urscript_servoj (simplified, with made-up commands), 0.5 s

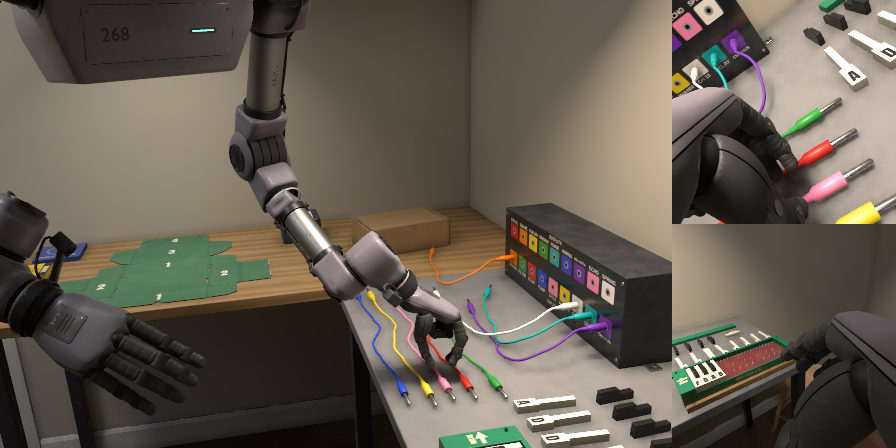R joints -44 5 135 51 -46 -11, 257 -130 252, 10 66 -75, 97 8 21, 96, tips 15 -12 123, 26 105 124, 5 106 125, -16 106 122, -40 102 103. L joints -31 3 87 -45 -42 95, 235 366 46, 8 -3 -100, -50 -87 -2, 22, tips 15 -29 125, 22 -66 125, 5 -65 125, -11 -40 66, -27 -37 59. Torso joints 685. Base. Camera 877 -357 596, -75 59 -29, 63 77 -6
right: servoj([-0.7592, 0.0887, 2.3490, 0.8965, -0.8025, -0.1986])
right: rq_move(0)
right: set_thumb([0.015, -0.012, 0.123])
right: set_index([0.026, 0.105, 0.124])
right: set_middle([0.005, 0.106, 0.125])
right: set_ring([-0.016, 0.106, 0.122])
right: set_little([-0.040, 0.102, 0.103])
left: servoj([-0.5410, 0.0610, 1.5138, -0.7821, -0.7273, 1.6543])
left: rq_move(196)
left: set_thumb([0.015, -0.029, 0.125])
left: set_index([0.022, -0.066, 0.125])
left: set_middle([0.005, -0.065, 0.125])
left: set_ring([-0.011, -0.040, 0.066])
left: set_little([-0.027, -0.037, 0.059])
set_torso([0.685])
set_base([0.000, 0.000, 0.0000])

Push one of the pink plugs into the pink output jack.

left: servoj([-0.4642, 0.0535, 1.3439, -0.8686, -0.6658, 1.7636])
left: rq_move(197)
left: set_index([0.023, -0.066, 0.125])
left: set_middle([0.005, -0.066, 0.126])
left: set_little([-0.027, -0.037, 0.060])
